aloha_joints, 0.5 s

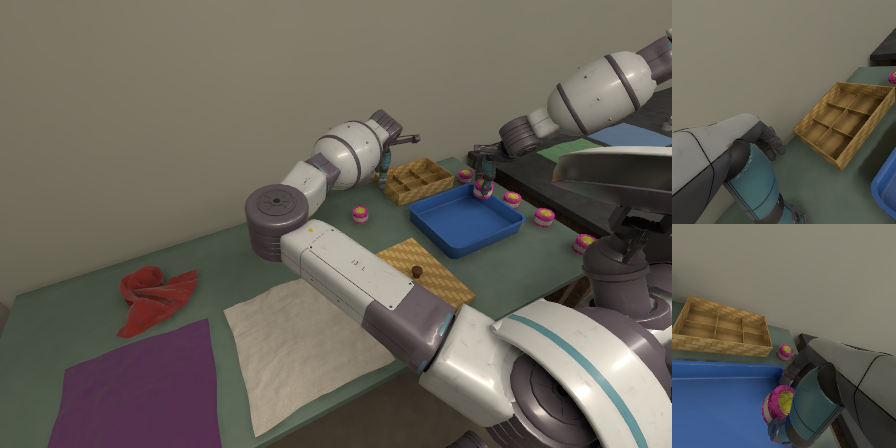R joints 12 147 16 128 77 -52 112, 668 -299 157, 0 -1 -100, 82 -57 1, 51, tips 21 21 153, 30 92 155, 6 93 154. L joints 137 30 -95 93 72 -65 50, 864 -12 170, 0 1 -100, -95 32 0, 88, tips 21 -4 153, 30 -112 154, 6 -112 155. Torso joints 280. Base. Camera 47 497 773, 70 -29 -65, -42 -90 -5
[2.390, 0.521, -1.654, 1.617, 1.251, -1.128, 0.870, 0.74, 0.021, -0.004, 0.153, 0.030, -0.112, 0.154, 0.006, -0.112, 0.155, 0.208, 2.559, 0.272, 2.237, 1.339, -0.902, 1.962, 0.43, 0.021, 0.021, 0.153, 0.030, 0.092, 0.155, 0.006, 0.093, 0.154, 0.280, 0.000, 0.000, 0.000]

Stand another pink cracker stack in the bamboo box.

[2.289, 0.636, -1.636, 1.592, 1.433, -0.937, 0.351, 0.73, 0.021, -0.004, 0.153, 0.030, -0.112, 0.154, 0.006, -0.112, 0.155, 0.202, 2.561, 0.272, 2.237, 1.335, -0.902, 1.967, 0.30, 0.022, 0.027, 0.153, 0.030, 0.089, 0.154, 0.006, 0.090, 0.153, 0.282, 0.000, 0.000, 0.000]
